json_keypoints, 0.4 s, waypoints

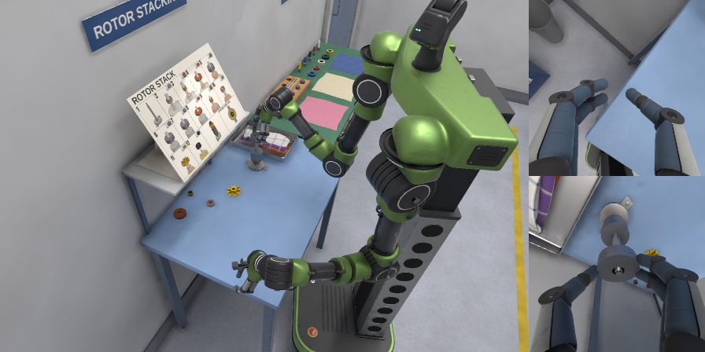R 489 -413 186, 30 17 -94, -44 90 2, 48, tips 0 -32 145, 12 34 146, -12 33 146. L 464 262 107, 47 0 -88, 23 -97 12, 24, tips 0 21 146, 12 -20 147, -12 -20 146. Base. Camera 351 830 1153, 6 -71 -70, -99 -10 2
{"right": {"points": [453.3, -433.7, 298.3, 504.2, -443.6, 184.8, 473.8, -382.3, 186.4], "thumb": [0.0, -32.2, 144.6], "index": [11.5, 33.9, 146.4], "middle": [-11.5, 32.8, 146.4]}, "left": {"points": [408.1, 261.1, 213.3, 469.4, 240.3, 109.8, 459.2, 282.8, 104.6], "thumb": [0.0, 21.2, 145.7], "index": [11.5, -20.2, 146.9], "middle": [-11.5, -19.6, 146.5]}, "base": [0.0, 0.0, 0.000]}

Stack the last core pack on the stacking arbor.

{"right": {"points": [453.3, -432.9, 288.3, 501.0, -436.3, 174.9, 476.5, -388.2, 176.0], "thumb": [0.0, -6.6, 136.7], "index": [11.5, 11.9, 141.4], "middle": [-11.5, 12.0, 141.5]}, "left": {"points": [408.4, 261.9, 212.9, 469.7, 241.0, 109.5, 459.5, 283.5, 104.3], "thumb": [0.0, 20.8, 145.7], "index": [11.5, -20.3, 146.8], "middle": [-11.5, -19.1, 146.4]}, "base": [0.2, 0.2, 0.000]}
